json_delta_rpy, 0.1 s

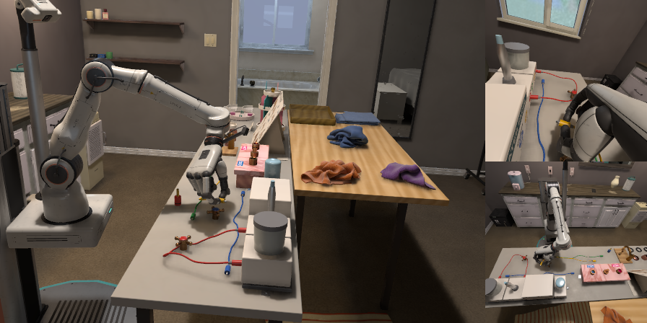R 601 -159 78, 28 -21 -94, -61 -80 0, 0, tips 25 51 154, 28 80 156, 9 64 89, -15 61 79, -31 60 72. Base. Camera 547 -1403 672, 9 94 -34, 100 -8 4

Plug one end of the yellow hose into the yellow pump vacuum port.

{"arm": {"position": {"x": 0.4, "y": -8.6, "z": -4.3}, "rotation": {"roll": 0.1, "pitch": -0.1, "yaw": 3.9}}}
